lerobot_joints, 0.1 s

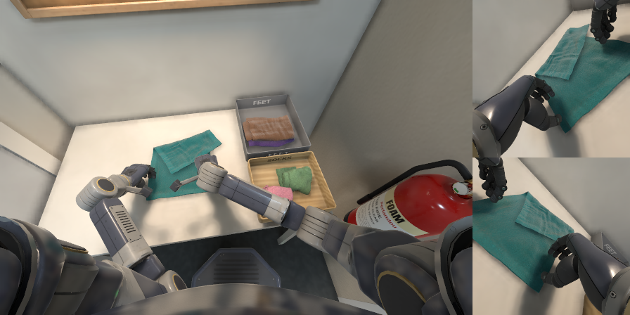R joints -9 26 -57 80 -7 -67 49, 434 121 848, 4 2 -100, 94 35 4, 42, tips 15 18 125, 21 75 125, 4 76 125, -13 76 121, -28 78 109. L joints 75 -8 -36 105 24 -71 -48, 399 324 848, 4 -1 -100, -100 8 -4, 43, tips 15 -18 125, 21 -76 125, 4 -76 126, -13 -75 122, -28 -78 109. Torso joints 661. Base. Head 0 58. Camera 102 1 1508, 53 0 -85, 0 -100 0
{"right_j1.pos": -8.5, "right_j2.pos": 25.8, "right_j3.pos": -57.1, "right_j4.pos": 80.4, "right_j5.pos": -7.4, "right_j6.pos": -66.9, "right_j7.pos": 49.2, "right_grip.pos": 44, "right_thumb_x.pos": 14.7, "right_thumb_y.pos": 18.1, "right_thumb_z.pos": 124.6, "right_index_x.pos": 20.8, "right_index_y.pos": 75.3, "right_index_z.pos": 125.2, "right_middle_x.pos": 4.2, "right_middle_y.pos": 75.5, "right_middle_z.pos": 125.4, "right_ring_x.pos": -12.7, "right_ring_y.pos": 75.9, "right_ring_z.pos": 121.3, "right_little_x.pos": -27.9, "right_little_y.pos": 77.9, "right_little_z.pos": 109.0, "left_j1.pos": 74.9, "left_j2.pos": -8.0, "left_j3.pos": -35.6, "left_j4.pos": 105.2, "left_j5.pos": 23.6, "left_j6.pos": -70.8, "left_j7.pos": -47.5, "left_grip.pos": 45, "left_thumb_x.pos": 15.1, "left_thumb_y.pos": -17.8, "left_thumb_z.pos": 124.5, "left_index_x.pos": 21.4, "left_index_y.pos": -75.8, "left_index_z.pos": 125.2, "left_middle_x.pos": 3.8, "left_middle_y.pos": -75.6, "left_middle_z.pos": 125.5, "left_ring_x.pos": -12.8, "left_ring_y.pos": -75.4, "left_ring_z.pos": 121.9, "left_little_x.pos": -27.7, "left_little_y.pos": -78.0, "left_little_z.pos": 109.1, "t1.pos": 661.0, "forward.pos": 0.0, "left.pos": 0.0, "turn_left.pos": 0.0, "pan.pos": -0.1, "tilt.pos": 58.0}

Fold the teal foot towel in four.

{"right_j1.pos": -8.8, "right_j2.pos": 25.4, "right_j3.pos": -57.1, "right_j4.pos": 80.0, "right_j5.pos": -7.4, "right_j6.pos": -66.7, "right_j7.pos": 49.5, "right_grip.pos": 44, "right_thumb_x.pos": 14.8, "right_thumb_y.pos": 18.2, "right_thumb_z.pos": 124.7, "right_index_x.pos": 20.8, "right_index_y.pos": 75.1, "right_index_z.pos": 125.1, "right_middle_x.pos": 4.3, "right_middle_y.pos": 75.7, "right_middle_z.pos": 125.5, "right_ring_x.pos": -12.3, "right_ring_y.pos": 76.2, "right_ring_z.pos": 121.1, "right_little_x.pos": -27.9, "right_little_y.pos": 77.9, "right_little_z.pos": 108.9, "left_j1.pos": 74.8, "left_j2.pos": -8.7, "left_j3.pos": -35.4, "left_j4.pos": 105.0, "left_j5.pos": 22.5, "left_j6.pos": -70.3, "left_j7.pos": -47.4, "left_grip.pos": 45, "left_thumb_x.pos": 14.9, "left_thumb_y.pos": -17.3, "left_thumb_z.pos": 124.4, "left_index_x.pos": 21.4, "left_index_y.pos": -75.8, "left_index_z.pos": 125.2, "left_middle_x.pos": 3.8, "left_middle_y.pos": -75.6, "left_middle_z.pos": 125.5, "left_ring_x.pos": -12.8, "left_ring_y.pos": -75.6, "left_ring_z.pos": 122.0, "left_little_x.pos": -27.7, "left_little_y.pos": -78.0, "left_little_z.pos": 109.1, "t1.pos": 661.0, "forward.pos": 0.0, "left.pos": -0.1, "turn_left.pos": 0.0, "pan.pos": -0.1, "tilt.pos": 58.0}
